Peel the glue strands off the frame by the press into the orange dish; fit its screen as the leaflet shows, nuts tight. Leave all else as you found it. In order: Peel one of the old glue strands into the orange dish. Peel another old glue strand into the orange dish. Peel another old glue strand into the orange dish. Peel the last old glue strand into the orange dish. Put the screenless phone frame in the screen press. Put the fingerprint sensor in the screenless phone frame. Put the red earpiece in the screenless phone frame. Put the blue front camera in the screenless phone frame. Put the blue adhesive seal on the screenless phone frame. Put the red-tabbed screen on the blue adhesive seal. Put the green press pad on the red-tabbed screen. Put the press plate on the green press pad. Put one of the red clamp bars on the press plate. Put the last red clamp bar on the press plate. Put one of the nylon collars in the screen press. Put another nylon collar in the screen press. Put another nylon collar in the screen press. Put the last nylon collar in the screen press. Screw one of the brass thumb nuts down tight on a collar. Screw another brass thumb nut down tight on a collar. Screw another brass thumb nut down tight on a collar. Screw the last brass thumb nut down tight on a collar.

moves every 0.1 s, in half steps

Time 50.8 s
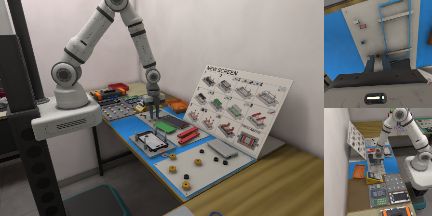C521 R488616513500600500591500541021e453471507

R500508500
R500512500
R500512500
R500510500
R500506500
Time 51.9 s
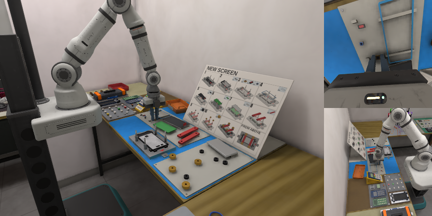C521 R488619513500600500591500541013e455473508

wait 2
R499480496500500500496
R498464487500500500504
R493456460500496500500
R489464429500494500500
R488476406500492500500
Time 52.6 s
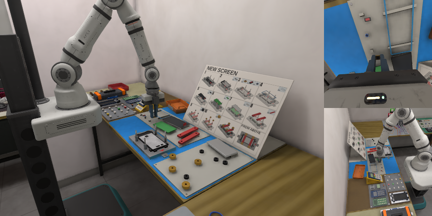C521 R487611506501600500590499543013e449468502

R486484395500492500500
R484488393500492502500
R484490393498492502500
R484490393498492500500
R484492395498492500500
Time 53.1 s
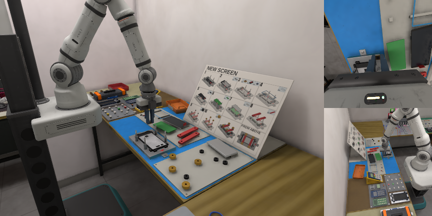C521 R483608479500600500587500549013e445465487

R485500399500492500500
R487512410500492500500
R493524440
R497530471
R499524494
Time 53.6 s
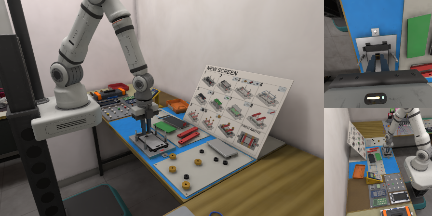C521 R480612461500600501585499553013e445468475

hold
hold
hold
hold
R500502500
R498506500
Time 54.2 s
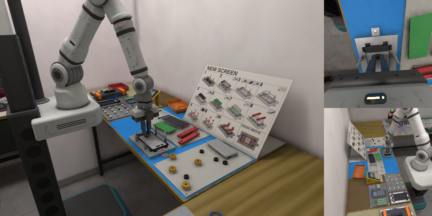C521 R480613461500600500585499553013e446469474

R500508500
R500510500
hold
hold
R500498500
